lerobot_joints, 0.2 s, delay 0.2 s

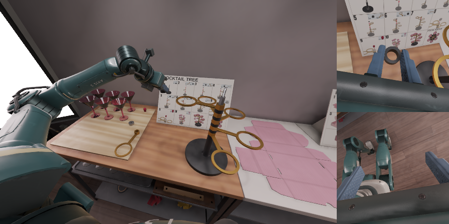R joints 145 72 -97 139 -43 106 -107, 216 -250 306, 0 0 -100, 0 -100 0, 110. L joints 85 65 -62 117 -113 75 41, 534 265 296, 74 -13 -66, -17 -98 0, 27. Torso joints 329. Base. Head 25 34. Camera 109 38 495, 75 35 -56, 43 -90 0
{"right_j1.pos": 145.4, "right_j2.pos": 71.9, "right_j3.pos": -97.0, "right_j4.pos": 138.7, "right_j5.pos": -43.3, "right_j6.pos": 105.9, "right_j7.pos": -107.3, "right_grip.pos": 100, "left_j1.pos": 84.6, "left_j2.pos": 64.8, "left_j3.pos": -61.7, "left_j4.pos": 116.8, "left_j5.pos": -113.2, "left_j6.pos": 75.0, "left_j7.pos": 41.1, "left_grip.pos": 25, "t1.pos": 329.3, "forward.pos": 0.0, "left.pos": 0.0, "turn_left.pos": 0.0, "pan.pos": 25.2, "tilt.pos": 34.4}

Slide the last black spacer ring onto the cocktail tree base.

{"right_j1.pos": 144.7, "right_j2.pos": 72.0, "right_j3.pos": -96.4, "right_j4.pos": 138.9, "right_j5.pos": -43.4, "right_j6.pos": 106.0, "right_j7.pos": -107.2, "right_grip.pos": 100, "left_j1.pos": 90.8, "left_j2.pos": 56.4, "left_j3.pos": -59.3, "left_j4.pos": 118.2, "left_j5.pos": -102.2, "left_j6.pos": 77.4, "left_j7.pos": 34.7, "left_grip.pos": 0, "t1.pos": 330.1, "forward.pos": -0.1, "left.pos": 0.2, "turn_left.pos": 0.0, "pan.pos": 25.2, "tilt.pos": 34.4}
